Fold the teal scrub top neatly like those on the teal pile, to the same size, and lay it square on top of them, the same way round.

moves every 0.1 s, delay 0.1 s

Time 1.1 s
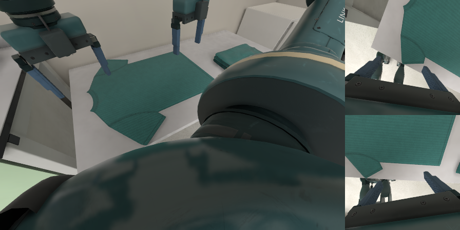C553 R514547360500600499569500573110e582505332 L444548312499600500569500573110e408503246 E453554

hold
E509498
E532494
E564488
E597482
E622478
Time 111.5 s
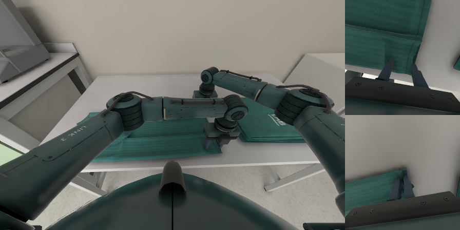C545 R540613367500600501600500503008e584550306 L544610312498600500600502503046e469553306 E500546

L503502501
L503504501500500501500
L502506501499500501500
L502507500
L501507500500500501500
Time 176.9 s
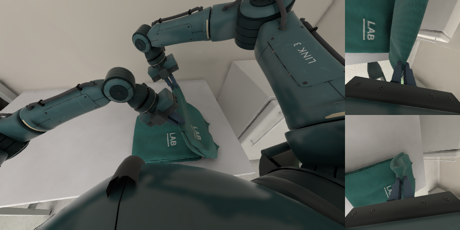C548 R504577359546589505588454510007e545511325 L509577309566574508574433508007e403555282 E483549

R511500501500500499500 L510499501 B502511500
R512499501 L512499501 B502512500
R512499502 L512500501 B502512500
R513500502 L513500502 B503513500
R515500502 L515499502500500499500 B503515500
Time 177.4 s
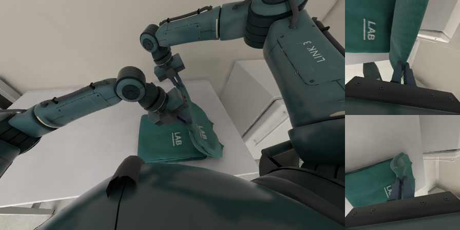C548 R510577359547588505588453510007e551510325 L515577310566575508574433508007e408555285 E483549

R515500501e513495498 L515499502 B503515500
R515500501 L515500501 B503515500
R516500502 L516500501 B503516500
R516500502 L516500502 B503516500
R515499501 L515499502 B503516500
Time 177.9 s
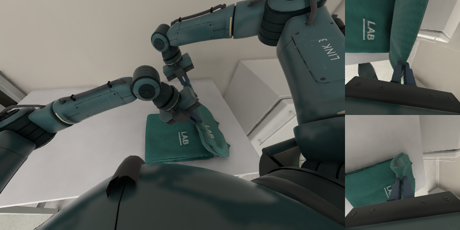C548 R519577360547588505588453510007e558509325 L524577311567574508574433508007e416554289 E483549

R516500502 L515499502 B503516500
R516500502 L515500502 B503516500
R514500502 L515500502 B503515500
R514500502 L515499501 B503514500
R514500501 L514499501e512495504 B502514500
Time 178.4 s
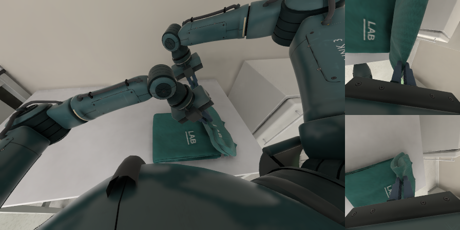C548 R527577361547588505588453510007e566509324 L533577312567574508574433508007e424554292 E483549

R513499501 L512500501 B502513500
R511499501 L511500501 B502512500
R510500502 L511500501499500500500 B502511500
R510500502 L510500501 B502510500
R508500501 L508500501 B502508500
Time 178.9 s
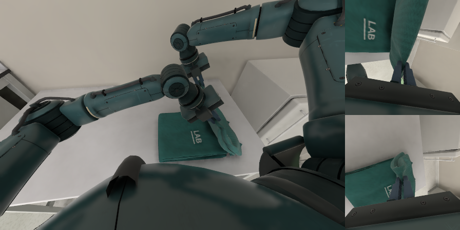C548 R534577362547588505588453510007e571509323 L539577312566574507574433509007e430553293 E483549

R507500500e505497497 L507500501 B502507500
R506500500 L505500501 B501506500
R504500500 L503499500 B501504500
L502499500 B501502500
R502500501 L502500501
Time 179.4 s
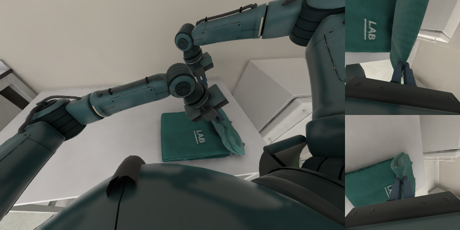C548 R537577362547588505588453510007e573508322 L542577313566574507574433509007e433552294 E483549

hold
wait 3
R500500500
R499501500 L499501500
R496503499 L496503500
R493505499501500499500 L493505499500500499500
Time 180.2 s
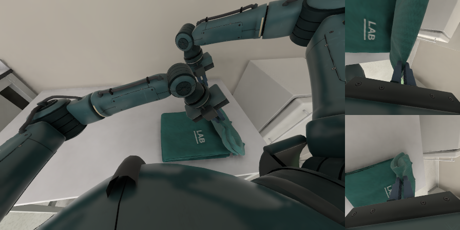C548 R537577362547588505588453510007e573508322 L542577313566574507574433509007e433552294 E483549

R491506499 L491506499
R490507499500500498500 L490507499501500499500
R489508499 L490508498
R489508498500500498500 L489509498500500499500
R488509498 L489509498
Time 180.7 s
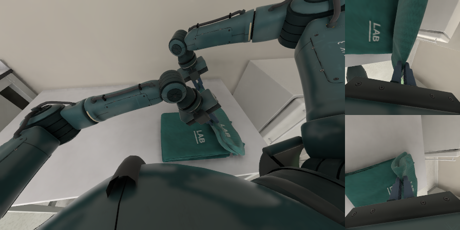C548 R533581362549587505586451510007e568510324 L537581312568573508573432508007e428556292 E483549

R488510499500500498500 L488510499500500499500
R487510499501499498500 L487511499
R486511498501499497500 L486511498500500499500
R486512498500500497500 L486511498500500498500
R486512498500500498500 L486512498
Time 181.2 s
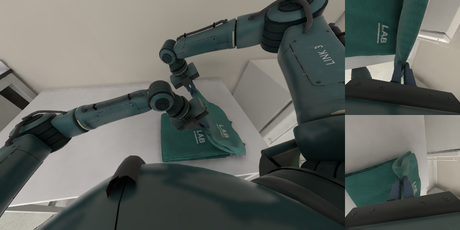C548 R526586361553585506584447510007e560513326 L531586311569572508572431508007e420560289 E483549

R486512498500500498500 L486513498500500499500
R486513498501500497500 L486513498500500499500
R485514498501500497500e477509502 L485514498500500499500
R485514499500500497500e477507500 L485514499500500499500
R485513499500500497500e479510500 L486514498501500498500
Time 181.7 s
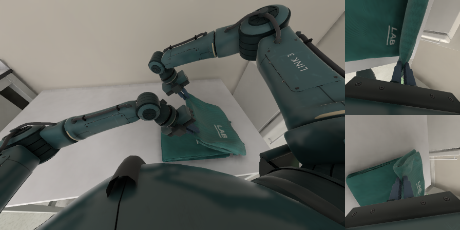C548 R517594360558581507581442509007e546519328 L522594310571570508569429508007e410566282 E483549

R486514498500500497500e481513500 L486513498
R486514498501500497500e482513499 L486514498500500499500
R486514498501500497500e480512498 L487514499
R487513498500500497500 L487514498500500499500
R487513498500500497500 L487513498500500498500
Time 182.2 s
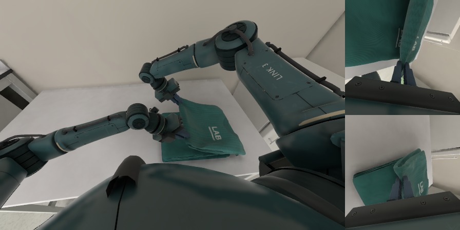C548 R510601359562578507578438509007e537525327 L515601310573568508568427508007e405570277 E483549

R488514499501500498500 L488513498
R489513499501500498500 L489513499500500499500e490502491
R490512499500500497500 L490513499
R490512499500500497500 L489512499500500499500
R490511499501499498500 L490511498
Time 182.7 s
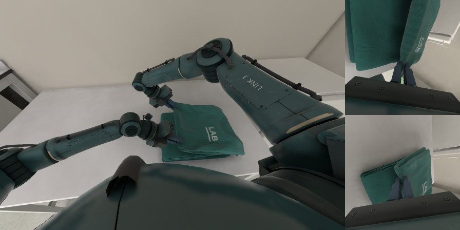C548 R503609358566575507574434508007e527533325 L508609309574566509566425508007e399572271 E483549

R491510498501499498500 L491510499500500499500
R492510499500500498500 L493510499
R493509499500500498500 L493509499500500499500
R494508499500500498500 L493508499
R495506499 L495506500
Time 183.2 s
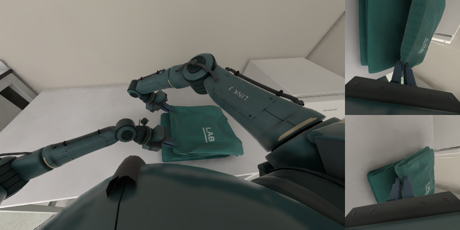C548 R499614358569572508571430508007e520540322 L504614308576565508564424508007e396575267 E483549

L497503500
hold
hold
hold
hold
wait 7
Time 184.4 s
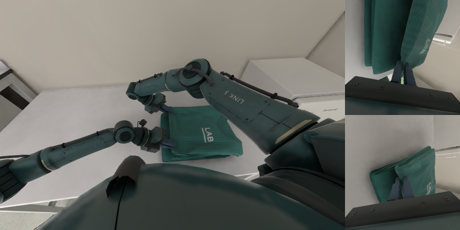C548 R497616357570571508571430508007e518542321 L502616308576565508564424508007e395575265 E483549

hold
hold
R500500500500500499500
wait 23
R499501500 L499501500501500499500
R497502500 L498502500
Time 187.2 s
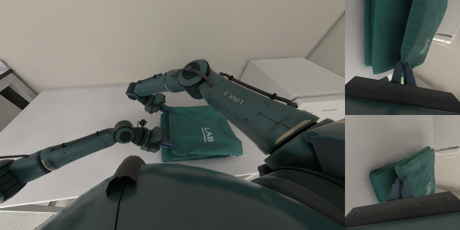C548 R497616357570571508570429508007e517542321 L502616308576564509564423507007e395575265 E483549

R497502500500500499500 L496502500500500499500
R497503499 L496502499500500498500
R496503499500500499500 L496503499500500498500
R495503499500500499500 L495503499500500498500
R495503499500500499500 L495503500
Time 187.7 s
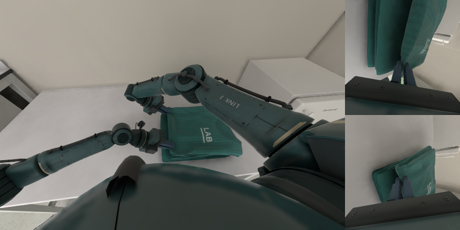C548 R495617357571570508569428508007e515545319 L501617308578562509562422507007e394576263 E483549

R495503499500500499500 L495503500500500499500
R495502499500500499500 L494502499500500498500
R495502499501500499500 L494502499
R494502499 L494502499500500499500
R495501499500500499500e494510494 L494501499500500498500
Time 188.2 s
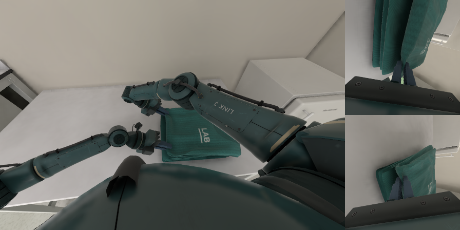C548 R493619357573568508568427507007e510549316 L498619308580560509559420507007e392577260 E483549

R495501499e494512494 L494501499
R495502499500500499500 L495501499
R495501499 L495501499501501499500
R496500499 L495501498
R497500499 L496500499
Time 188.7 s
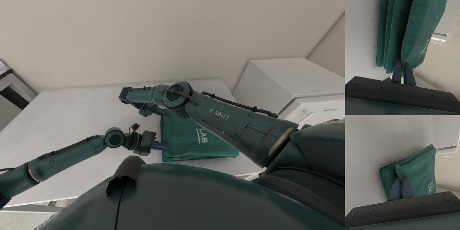C548 R490619356574567508567426507007e507553312 L495619307581558509557418506007e390577257 E483549

R497501499 L497500500
L498500500
hold
hold
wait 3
R499500501500500501500
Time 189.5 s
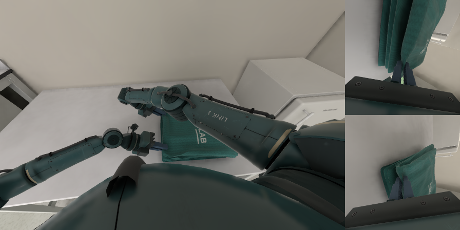C548 R489619356574567508567426508007e505554310 L494619307581558509557418506007e389577256 E483549

R498500501500500502500
R497500500499500503500
R497500500499500504500 L499500501
R497500501500500505500
R497500501500500505500 L500500501
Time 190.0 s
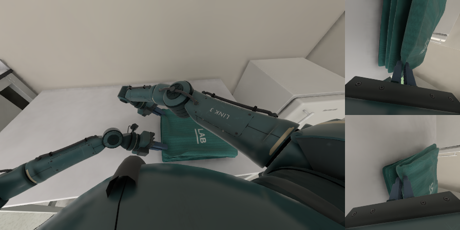C548 R488619356569572508571430508007e508552313 L493619307581558509557418506007e389577256 E483549

R497500501499500505500 L500500501
R497500501499500505500
R497500501500500504500 L500500501
R497500500500500504500 L500500501
R497500500499500504500
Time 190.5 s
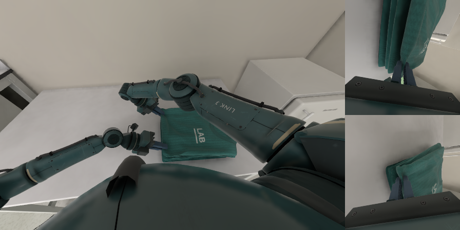C548 R486619357564576507576436508007e511549316 L493619308581558509557418506007e389577256 E483549

R498500501499500503500 L500500501
hold
hold
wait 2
R499499500500500500510 L500499500500500499510
R499498500500500500518 L500498500500500499518
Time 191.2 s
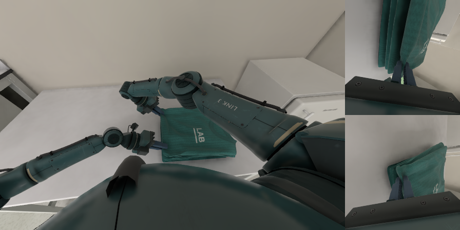C548 R486619357562579507578438509012e512548317 L493619308582557509557418506011e389577256 E483549

R499498500 L499498500
R500498500500500500511 L498498500500500500512
R499497500 L498498500
R498497500500500501500 L498498499500500501500
R496498500500500502500 L496498499499500503500
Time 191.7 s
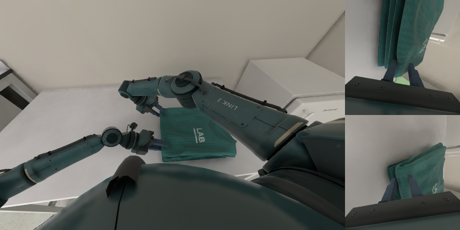C548 R485618357561579507578439509031e512547317 L493618308581557509557418506031e389577256 E483549

R494499499500500503500 L494499499499500504500
R492499499500500504500 L493499499499500506500
R491499499499500505500 L492499499499500507500
R490499499499500506500 L490498499499500508500e495486506
R489498499500500506500 L489498499499500509500
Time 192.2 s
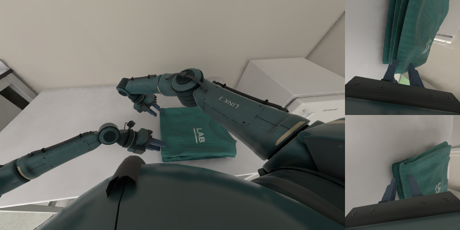C548 R481617356555583506583444509031e512546317 L489617308575565508565424507031e387573257 E483549

R489498499499500506500 L489499499499500509500
R490499499499500506500 L490499498499500509500
R490499499499500506500 L490499498499500509500
R491498499499500506500 L491499499499500508500
R493498499500500505500 L492498500499500506500
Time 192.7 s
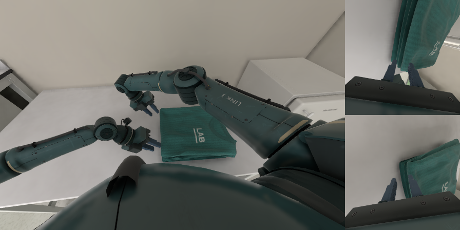C548 R476616356545589505588454510031e513545318 L483616307563577507577437509031e386567261 E483549

R494498499500500504500 L494497500500500505500
R495498499500500503500 L495497499500500505500
R496497500500500503500 L496497499499500505500
R496496500499500504500 L496496499499500506500
R497495500499500505500 L496495500499500507500
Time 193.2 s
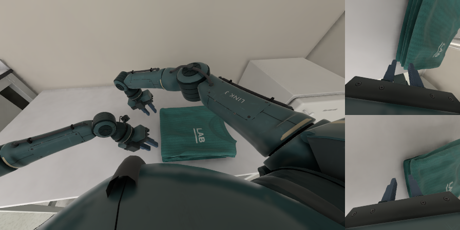C548 R473615355539592504591461510031e515543320 L480615306555583506583445509031e385564263 E483549

R498493500500500505500 L497494500499500508500
R498492500499500506500 L498493499499500508500
R498492500499500506500 L498491499499500509500
R499491500499500506500 L498490500499500509500
R499489500499500507500e515489507 L498490500499500510500
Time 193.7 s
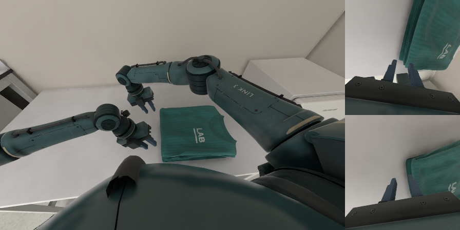C548 R471611355529596503595471511031e521540323 L478611306541591505591459510031e388559268 E483549

R500488500499500507500e516487507 L499489500499500510500
R501487500499500507500e518490507 L500487500499500510500
R501487500499500507500 L500486500498500510500
R502487500499500507500 L501487500498500510500
R502486500499500507500 L501487500499500510500
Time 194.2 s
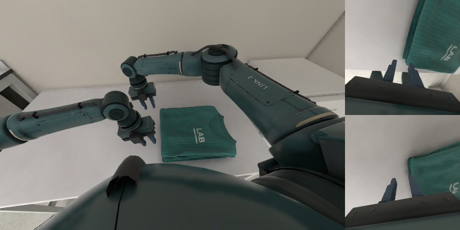C548 R472604355516599502598484511031e530535326 L478604306522597502597477511031e394552277 E483549

R503486501500500506500 L502486500499500509500
R503486501500500506500 L502486500499500508500
R503487501499500505500 L502487501499500508500
R503488500499500505500 L503488500499500507500
R504489500499500504500 L503489500499500506500
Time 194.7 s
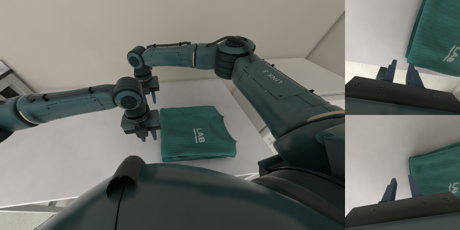C548 R473597355504600500599496511031e540531328 L479597306506600501599494511031e402544284 E483549

R504490501500500503500 L503490500499500505500
R502494500500500502500 L502494500
hold
hold
hold
hold
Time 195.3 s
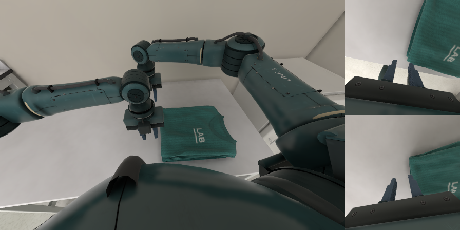C548 R474593355500600500599500511031e545530329 L480593306500600500599500511031e406541287 E483549

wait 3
B497498500
B489492500
R501500500 B477485500
B466478499
B458472499
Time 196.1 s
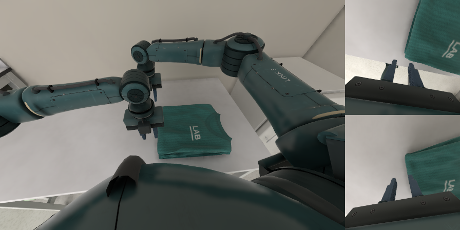C548 R475594355500600500599500511031e543530330 L480593306501600500599499511031e405541288 E483549

B455470499
B455470500
B458472500
B464476500
B474483499
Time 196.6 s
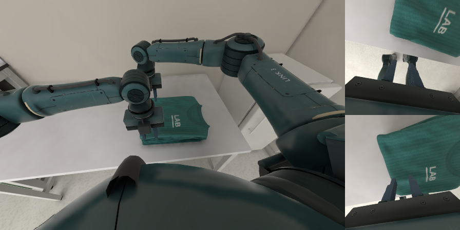C548 R474593356500600500599500511031e544530329 L480593306500600500599500511031e406541287 E483549

L499500501 B486490499
hold
hold
hold
hold
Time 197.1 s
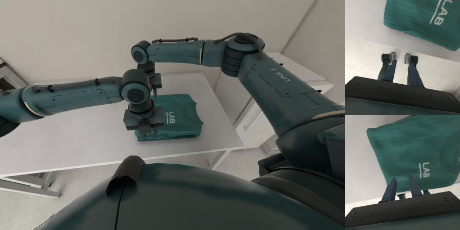C548 R475593355500600500599500511031e545530329 L480593306500600500599500511031e407540287 E483549

hold
hold
R511501498500500500518 L494499499
R523501497 L488498498
R530501496 L484497498
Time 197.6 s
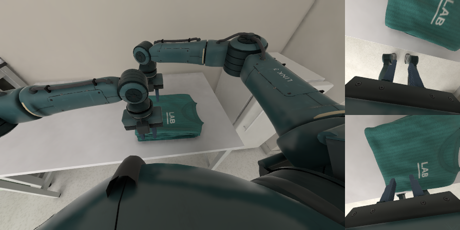C548 R478594355500600500599500511041e547530329 L478593306500600500599500512031e405540287 E483549

R532502494 L481497498
R535503492 L478497498
R536504490e535497496 L477497497
R537504488 L475497496
R535504486 L474496496500500501500
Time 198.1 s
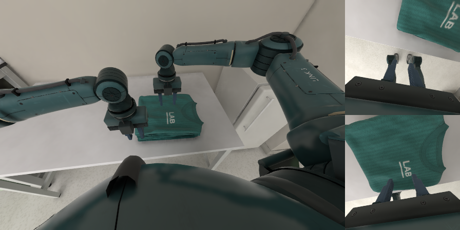C548 R499595350500600500599500511049e570529327 L465591305501600500599499511031e394540278 E483549

R534506483 L473496497
R532507481 L472496497
R529507480 L471496496
R525508478 L471496496
R520508476 L472496496
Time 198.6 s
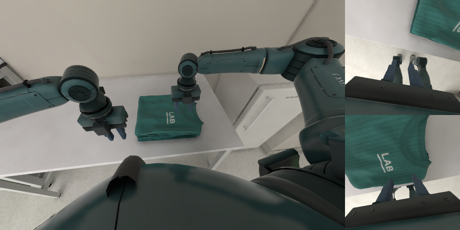C548 R514598340499600500599501511049e585531323 L451589303500600500599500512031e385539270 E483549

R516508476e517500491 L473496496e483494478
R513508476 L475497497
R510508476500499500500 L476497497
R508508478 L478497498
R506507480 L480497498
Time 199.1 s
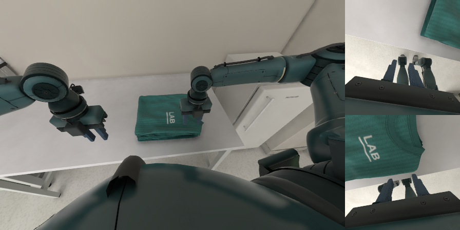C548 R522603327500600500599500512049e594532317 L437586301501600500599499512031e376537258 E483549

R505508483 L483497498
R503509486 L487498498500500501500
R502510490 L492499499
R501511494
R500513497
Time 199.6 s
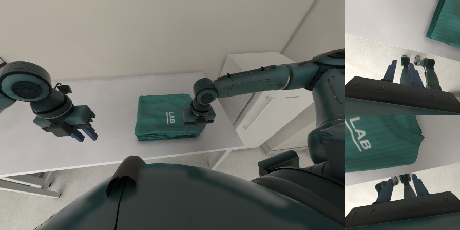C548 R524607319500600500599500512049e597535316 L430585301500600500599500511031e373537251 E483549

R500514498
R500516500
R500517500e494503503
R500518500e494504503
R500517501
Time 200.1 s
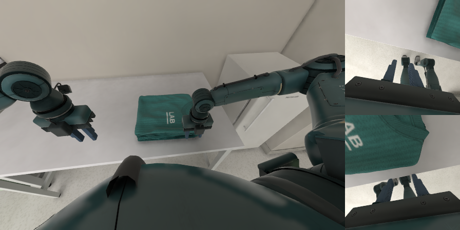C548 R524617318500600500599500512049e595538317 L430585301500600500599500511031e373536251 E483549

R500517500
R500516500
R500515500
R500513500
R500507501
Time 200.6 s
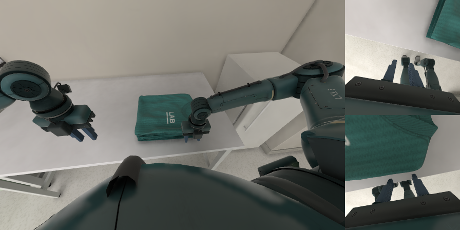C548 R524625318500600500599500512049e594541318 L430585301500600500599500511031e373536251 E483549

R500502503
R499500505
R499500506
R499499506
R499499506
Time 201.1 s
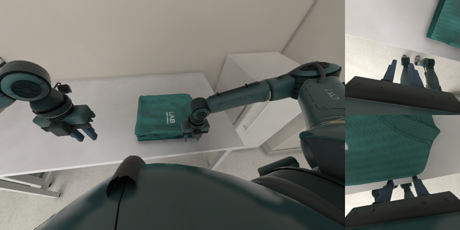C548 R523626320500600500599500512049e593542318 L430585301500600500599500511031e373536251 E483549

R499500507
R499500507
R499500507
R499500508
R499500508
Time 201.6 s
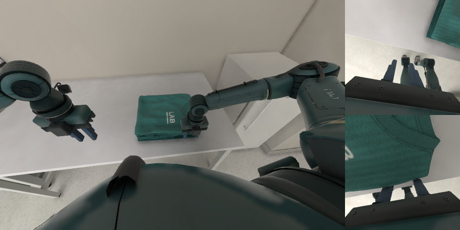C548 R523626325500600500599501512049e592542318 L430585301500600500599500511031e373536251 E483549

R499500507
R500500506
R499500506
R499500505
R499500504
